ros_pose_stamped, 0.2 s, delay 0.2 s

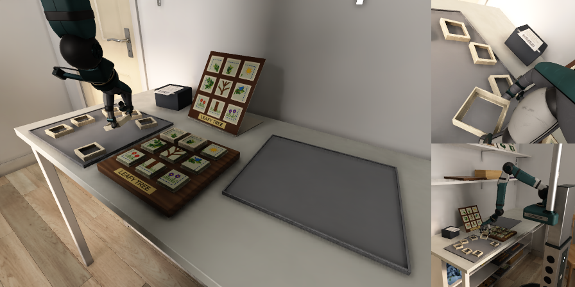R 458 263 77, -3 7 -100, 91 42 0, 36, tips 15 12 125, 15 83 125, 7 43 68. Camera 172 -353 351, 66 57 -50, 66 -75 2
pose: {position: {x: 0.4577, y: 0.2631, z: 0.0767}, orientation: {x: -0.536, y: -0.843, z: -0.022, w: 0.034}}
gripper: {position: 0.0364}
thumb: {thumb_x: 0.0154, thumb_y: 0.0119, thumb_z: 0.1246}
index: {index_x: 0.0150, index_y: 0.0831, index_z: 0.1252}
middle: {middle_x: 0.0066, middle_y: 0.0434, middle_z: 0.0682}

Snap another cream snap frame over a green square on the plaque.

pose: {position: {x: 0.4638, y: 0.2928, z: 0.0803}, orientation: {x: -0.336, y: -0.936, z: 0.033, w: -0.096}}
gripper: {position: 0.0214}
thumb: {thumb_x: 0.0156, thumb_y: 0.0168, thumb_z: 0.1244}
index: {index_x: 0.0152, index_y: 0.0792, index_z: 0.1251}
middle: {middle_x: 0.0066, middle_y: 0.0434, middle_z: 0.0684}
